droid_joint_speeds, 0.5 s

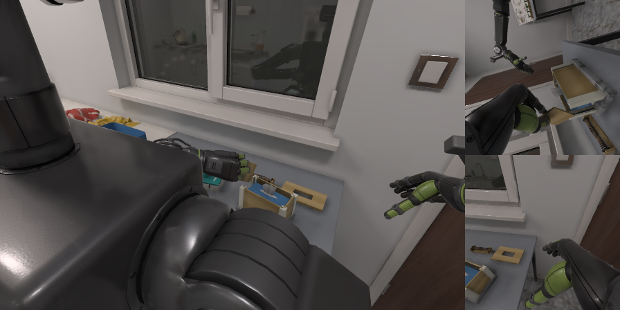R joints -6 65 31 105 87 -72 28, 437 -427 204, 13 56 -82, 98 -22 1, 96, tips 15 -12 123, 21 106 124, 4 106 125, -13 107 122, -28 104 102. L joints 59 35 -81 128 8 -41 -12, 439 -57 162, 88 -26 -40, 24 97 -10, 0, tips 15 -37 125, 16 -52 126, 7 -44 71, -10 -40 64, -22 -39 58. Torso joints 351. Base. Camera -67 -248 541, 78 35 -52, 43 -90 3

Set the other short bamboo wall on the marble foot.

[0.00, 0.00, 0.00, 0.00, 0.00, 0.00, 0.00, 0.00, 0.000, 0.000, 0.000, 0.000, 0.000, 0.000, 0.000, 0.000, 0.000, 0.000, 0.000, 0.000, 0.000, 0.000, 0.000, 0.51, -0.07, -0.04, -0.17, 1.03, -0.09, -0.01, 1.00, 0.001, 0.001, -0.003, 0.000, -0.002, 0.000, 0.000, 0.000, 0.000, 0.000, 0.000, -0.003, 0.002, -0.002, -0.003, 0.000, 0.000, 0.000, 0.000]
